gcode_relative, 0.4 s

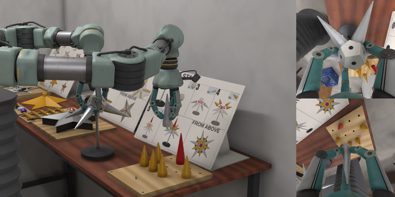R 587 -355 177, 0 -1 -100, -92 -38 0, 19, tips 0 -15 147, 16 10 146, -17 10 146. L 500 -89 165, 0 0 -100, 97 24 0, 54, tips 0 56 146, 20 -13 146, -20 -13 146. Base. Camera -464 -1342 595, 68 69 -25, 72 -70 0

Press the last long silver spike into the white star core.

T1 G91 G1 X-0.2 Y0.3 Z0.2 A0.0 B0.0 C0.0 S4.3
T2 G91 G1 X0.6 Y8.9 Z3.3 A-0.2 B0.0 C-32.8 S39.0
